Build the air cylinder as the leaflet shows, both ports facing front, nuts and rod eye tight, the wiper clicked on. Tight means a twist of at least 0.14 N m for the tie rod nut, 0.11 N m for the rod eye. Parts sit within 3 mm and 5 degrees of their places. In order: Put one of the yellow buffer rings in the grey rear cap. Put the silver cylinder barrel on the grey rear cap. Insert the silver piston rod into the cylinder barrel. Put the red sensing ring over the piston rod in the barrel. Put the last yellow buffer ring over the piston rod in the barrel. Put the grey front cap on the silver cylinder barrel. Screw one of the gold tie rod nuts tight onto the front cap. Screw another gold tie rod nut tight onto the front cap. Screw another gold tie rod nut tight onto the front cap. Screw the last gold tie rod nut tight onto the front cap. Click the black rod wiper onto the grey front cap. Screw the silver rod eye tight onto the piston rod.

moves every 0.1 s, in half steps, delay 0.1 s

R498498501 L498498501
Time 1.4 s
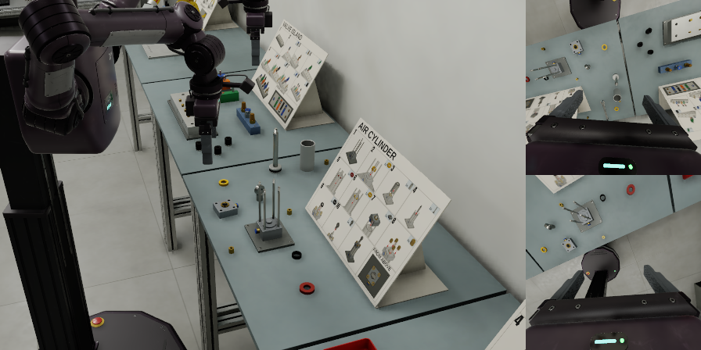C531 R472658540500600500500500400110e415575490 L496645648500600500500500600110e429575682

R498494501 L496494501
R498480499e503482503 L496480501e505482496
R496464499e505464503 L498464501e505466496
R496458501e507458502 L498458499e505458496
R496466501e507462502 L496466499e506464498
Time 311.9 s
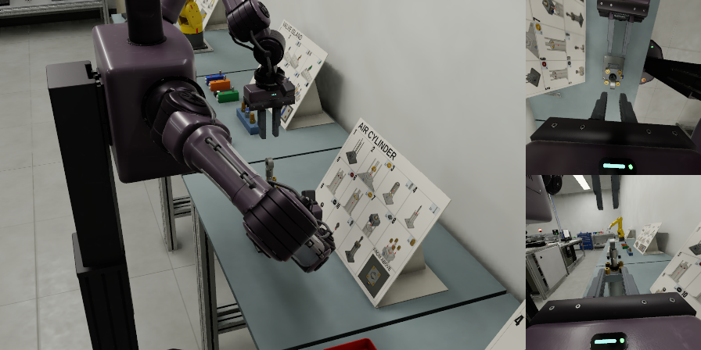C531 R511694551468500595595500532028e506633436 L505665569500600500407500464022e467561627

done
